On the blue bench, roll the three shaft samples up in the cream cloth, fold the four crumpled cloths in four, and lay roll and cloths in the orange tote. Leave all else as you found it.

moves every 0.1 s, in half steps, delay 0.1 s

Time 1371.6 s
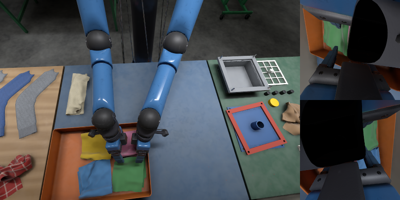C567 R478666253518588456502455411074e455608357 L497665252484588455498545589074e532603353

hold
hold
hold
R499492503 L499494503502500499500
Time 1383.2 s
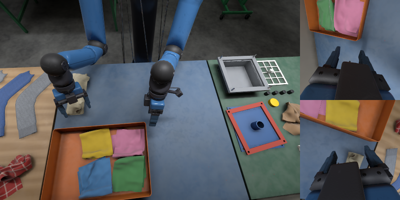C567 R426650298500593462416479449088e439642384 L512644288491590456498544590061e539637375

R455508550499532487500 L537500528492502497500
R459510553499532487500 L537500528494502496500
R463514558499530487503 L537500528495502498504
R471520563504526488500 L537500528493502499500
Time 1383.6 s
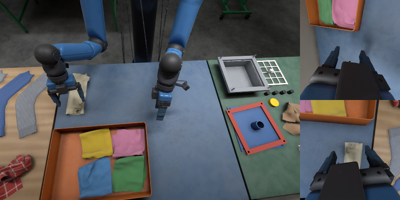C567 R417652309500592461405488472091e438644393 L520644294492587452499548587065e544641383

R479522566506520489500 L536500526493502499500
R487520559505514491500 L531500524493500499500
R493518546506512493500 L525500520496500500500
R496514532505508496500 L518500512497500499500
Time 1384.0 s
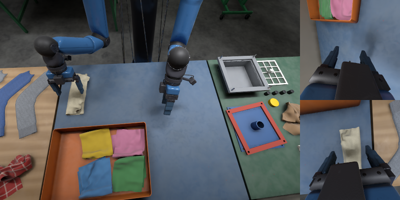C567 R412656323502593464401497487094e440646403 L527644300492585447501553585069e548644391

R497508520503504497500 L511500506497500499500
R498504512 L506500504
hold
R500500500
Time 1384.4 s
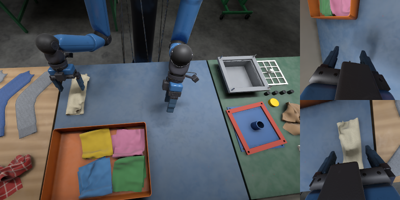C567 R411658328503594466400500491094e442646407 L530644302492584446501555584069e549645394

hold
hold
R500502500
R498508501
R499514503
